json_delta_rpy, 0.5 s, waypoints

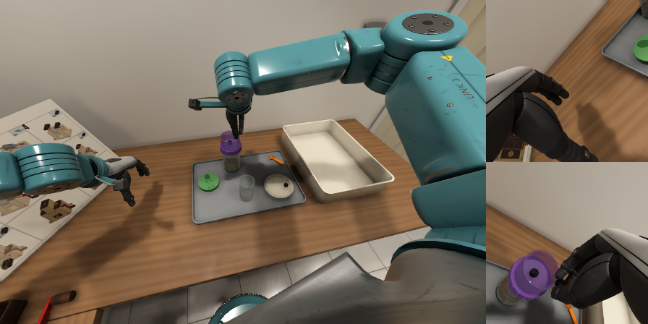R 542 -186 1015, -1 0 -100, 87 -50 0, 8, tips 15 34 125, 22 58 126, 4 57 125. L 529 133 928, -2 1 -100, -94 34 2, 89, tips 15 5 125, 21 -99 125, 4 -98 126. Base. Head -24 47. Camera 152 -32 1331, 62 -28 -73, -41 -91 0

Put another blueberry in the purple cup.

{"right": {"position": {"x": 29.2, "y": 18.3, "z": -11.8}, "rotation": {"roll": 0.1, "pitch": -0.4, "yaw": 0.0}, "grip": 0.00, "thumb": {"thumb_x": 2.0, "thumb_y": 5.0, "thumb_z": -1.0}, "index": {"index_x": -0.6, "index_y": -3.1, "index_z": -1.1}, "middle": {"middle_x": 0.1, "middle_y": -0.7, "middle_z": -0.4}}, "left": {"position": {"x": 0.2, "y": -0.1, "z": 0.1}, "thumb": {"thumb_x": -0.1, "thumb_y": -0.1, "thumb_z": 0.1}, "index": {"index_x": 0.2, "index_y": 0.4, "index_z": 0.0}, "middle": {"middle_x": 0.0, "middle_y": -0.2, "middle_z": 0.0}}, "base": {"forward": 0.1, "left": 0.0, "turn_left": 0.0}}
